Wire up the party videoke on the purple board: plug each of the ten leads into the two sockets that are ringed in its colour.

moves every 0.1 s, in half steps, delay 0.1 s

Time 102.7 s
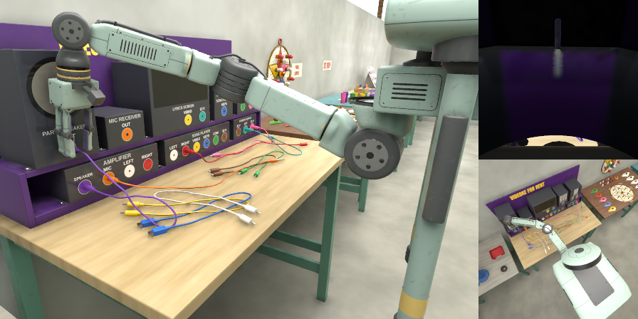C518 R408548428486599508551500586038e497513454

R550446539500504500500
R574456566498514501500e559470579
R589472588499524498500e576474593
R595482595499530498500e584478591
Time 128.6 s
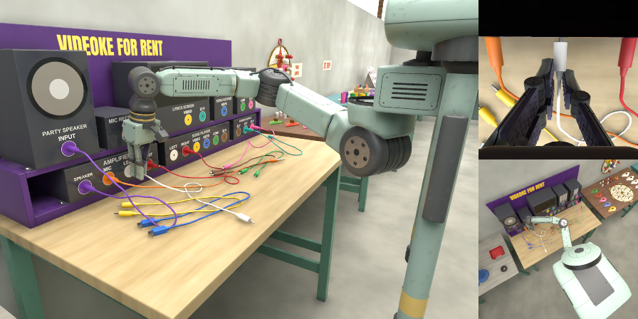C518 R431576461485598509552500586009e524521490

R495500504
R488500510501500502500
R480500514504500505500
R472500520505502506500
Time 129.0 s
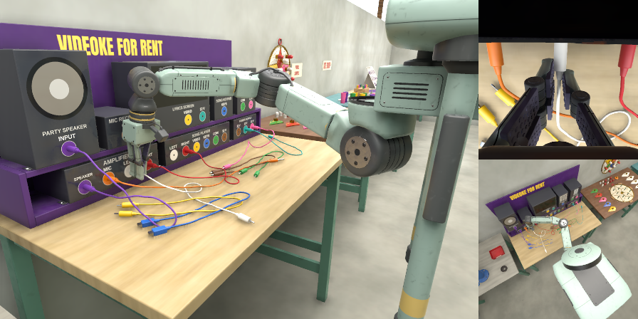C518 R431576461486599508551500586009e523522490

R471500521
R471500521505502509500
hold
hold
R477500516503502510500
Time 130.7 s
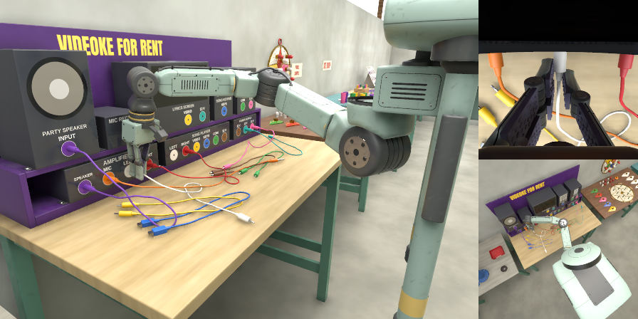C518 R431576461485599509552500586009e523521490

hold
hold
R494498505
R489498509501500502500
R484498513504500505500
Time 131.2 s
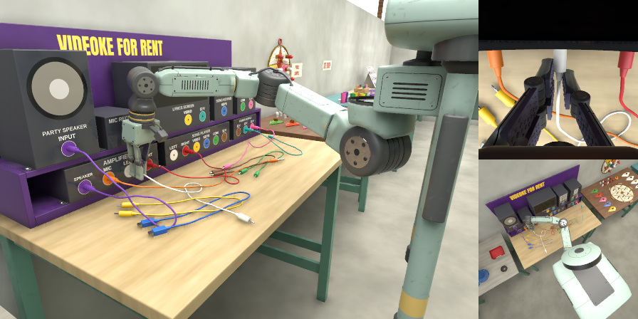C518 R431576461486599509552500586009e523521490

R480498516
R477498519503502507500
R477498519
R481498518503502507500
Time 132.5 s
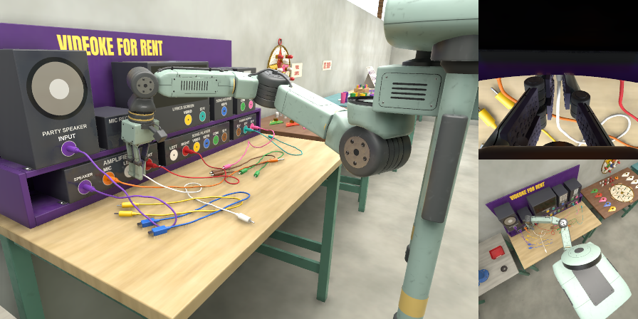C518 R430576462485599508551501586009e523522490

hold
hold
hold
hold
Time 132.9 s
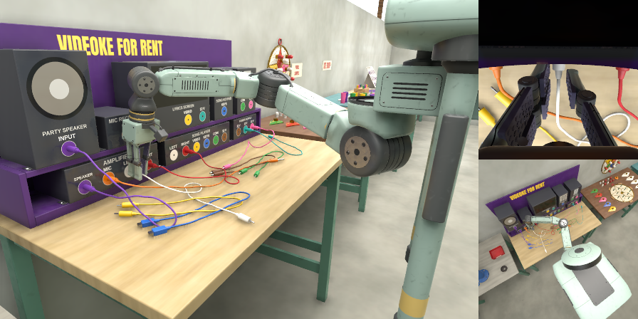C518 R430576462485599508552501585023e523522490

hold
R503494500e503488497
R513472503
R530448509501496502500
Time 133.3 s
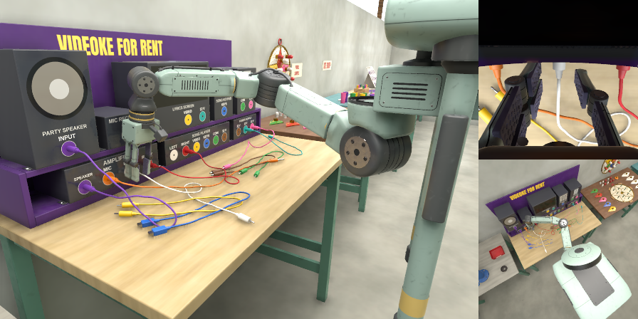C518 R431575462485599509552500585038e524520490

R556442524500478500500
R577452541502460499500e578486539
R587468550499448498500e595498547
R591480552499442498500
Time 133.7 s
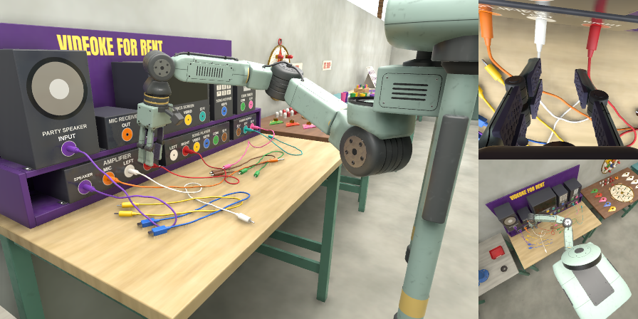C518 R441565467484598507539500592038e535517495

R593490554500438497500
R591496552500434497500
R587502550500434497500e587536528
R587504550499434498500e584536522
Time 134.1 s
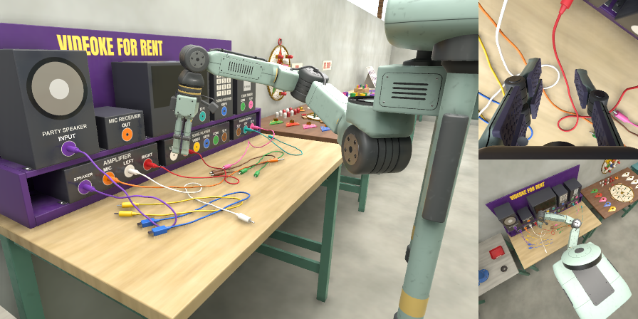C518 R463562479483599498489500599038e560524506

R590506553500434497500e584538517
R591508552500434497500e580540513
R592514554502434499500e578538507
R590516553502438499500e581518499
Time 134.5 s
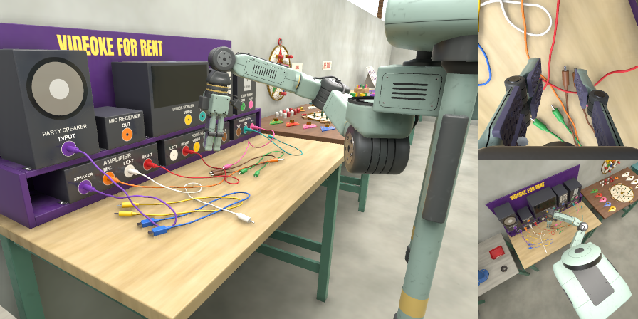C518 R480563489486599492449500586038e573530508

R588522552500446497500e579506493
R580526548500454497500e577492487
R561530538499470498500e560498488
R541530526500486500500e542510492
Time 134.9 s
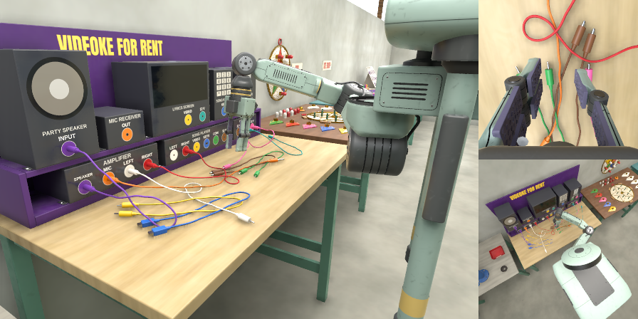C518 R500568501491599487417500556038e594532506

R522520511500494500500
hold
R500500500
hold
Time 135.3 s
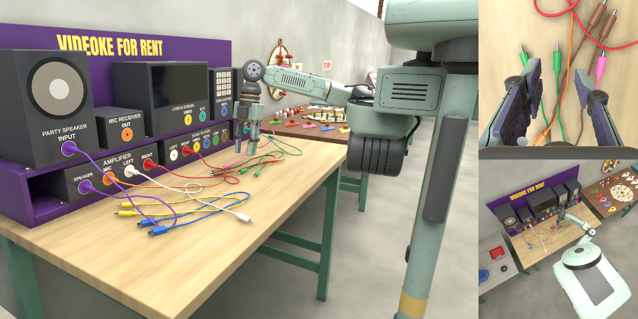C518 R504571503491599486415500553038e597534506

hold
hold
R496520485500502500486
R492538471
R489550465
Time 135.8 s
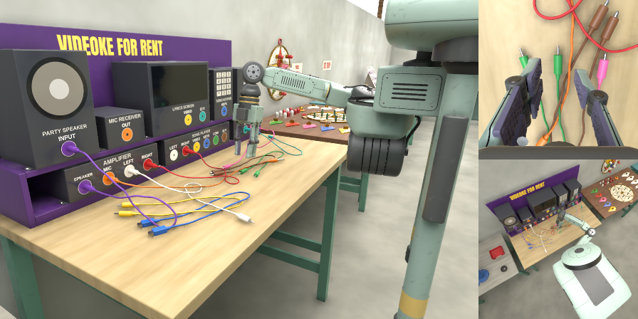C518 R503575500491599486415500553033e596536506

R489552465500502500500e500518503
R494548477
R498540491
R500524500
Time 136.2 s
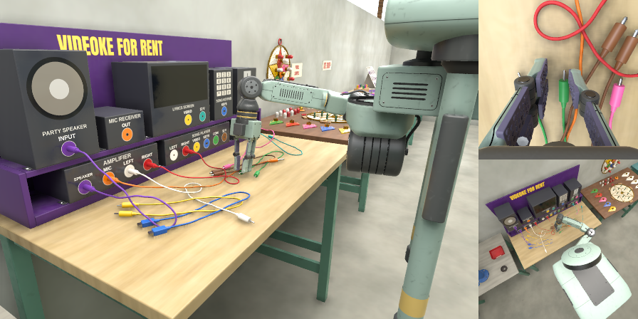C518 R502585495491599487416500554024e596540507

hold
R497500503
R495500504
R495500504
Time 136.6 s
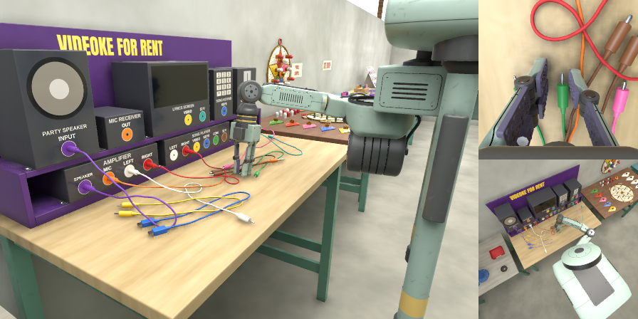C518 R501586495491599487416500554024e596541507

R495500504
hold
hold
R506500508
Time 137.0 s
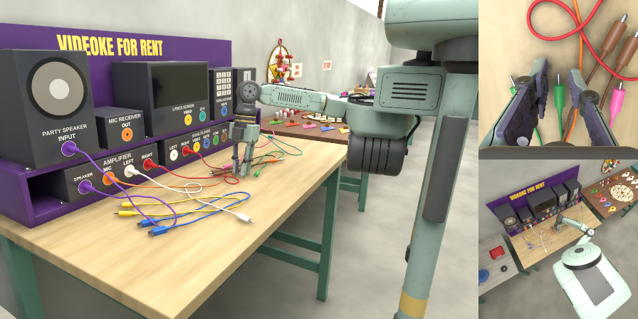C518 R501586496491599486416500554024e595541507

R511500517
R514500520
R512500518
R512500518
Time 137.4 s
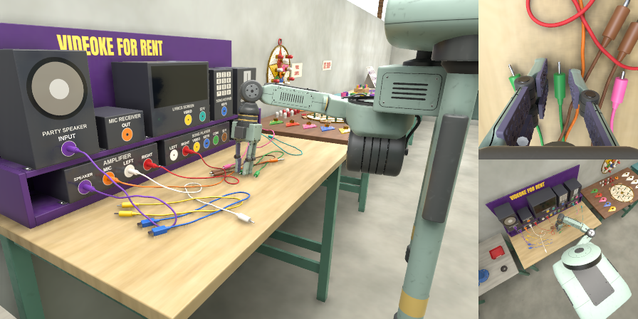C518 R503586499491599486416500554025e597542507

R512500521
R512502521e507494497
R512504518
hold
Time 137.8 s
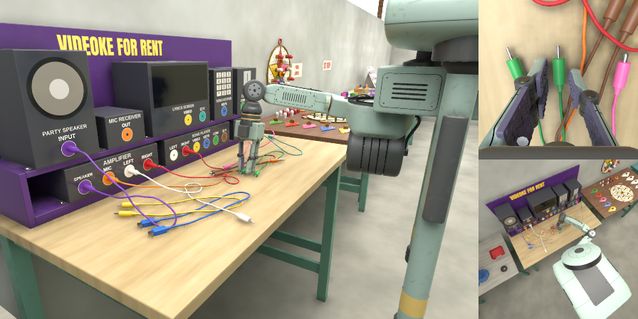C518 R506586503491599486416500554024e600542506

hold
hold
R505504509
R509502514
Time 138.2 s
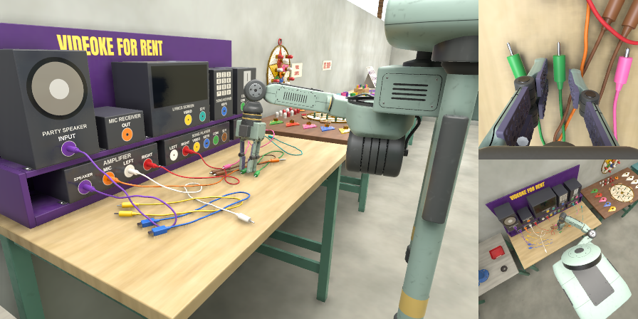C518 R506586504491599486416500554024e600542506

hold
R503504503
hold
hold
R501502502500500500476
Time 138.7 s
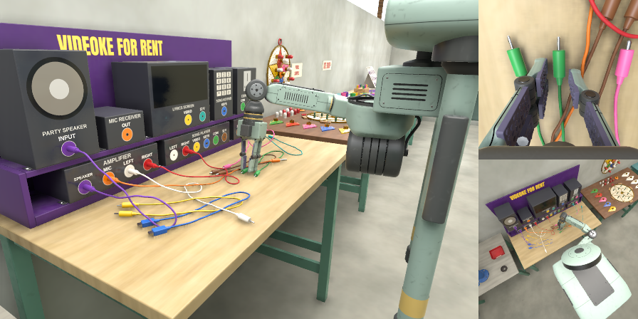C518 R507586506491599486416500554024e601542505

hold
hold
hold
hold
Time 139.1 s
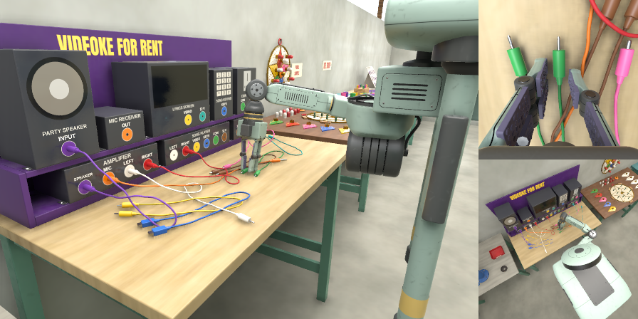C518 R507586506491599486416500554023e601542505

hold
R499502498
hold
hold
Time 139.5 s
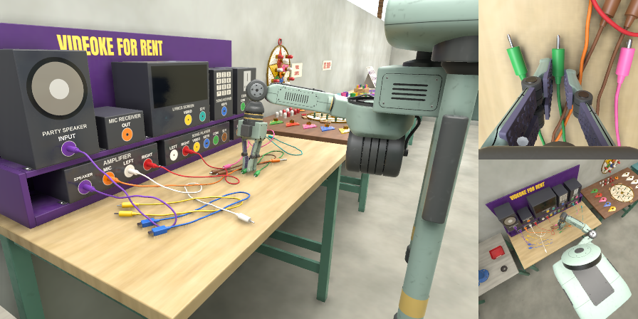C518 R507587506491599486416500554013e601542505

hold
R512486496
R532460489
R556434486500502500500e548468479
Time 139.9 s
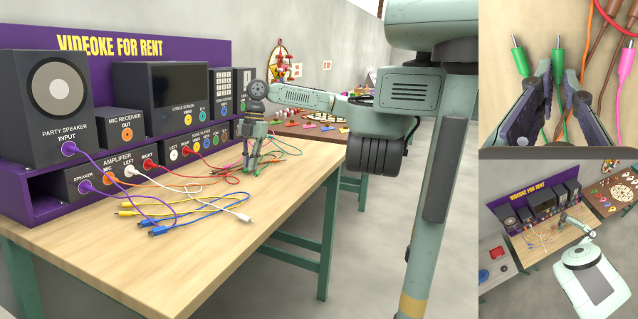C518 R510583505491599487416500554013e604541504

R568424486500508500500e557460472
R574420489499520498500e565460466
R572416493499532498500e566438454
R558418507499544498500e558418448
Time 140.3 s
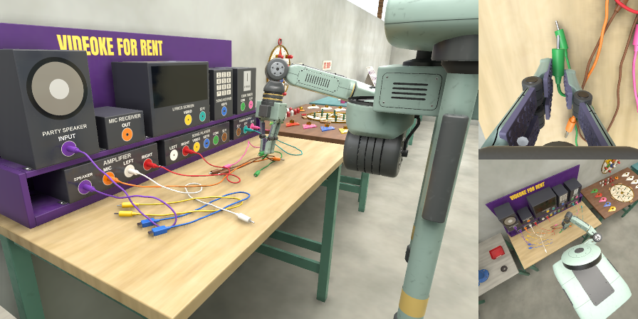C518 R523568502489599488422499563013e614535499

R534424532499558498500e531424459
R497446554499566498500e498440481
R463474569500568500500e465462508
R441498573500568500500e449480523
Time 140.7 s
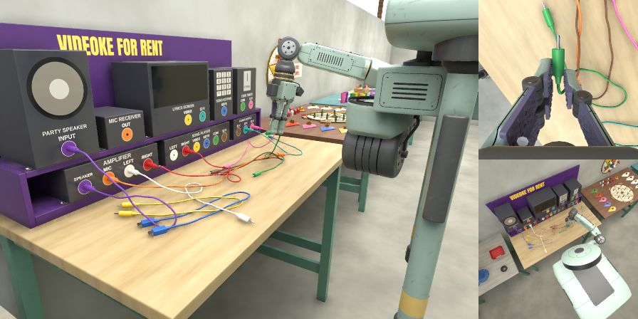C518 R526554512486599493461501592013e618518492

R433514573502566499500e441480525
R429524571503562500500e436480523
R427528569503560500500e435496527
R429534571503562500500e430508531
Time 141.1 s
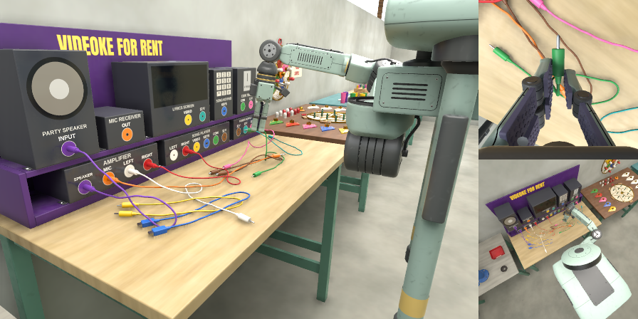C518 R511558527485599500507501600013e604515498

R431540571503558500500e429508527
R434548571501552502500e426510524
R437552572501548502500
R444554564503536500500
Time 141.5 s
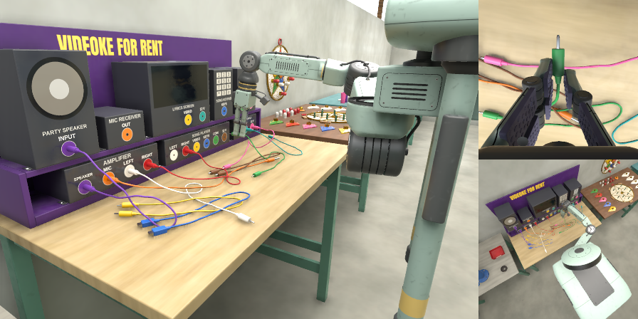C518 R498567542486599506546501589013e588518504

R451550550
R468536531
R487518513
R497506503
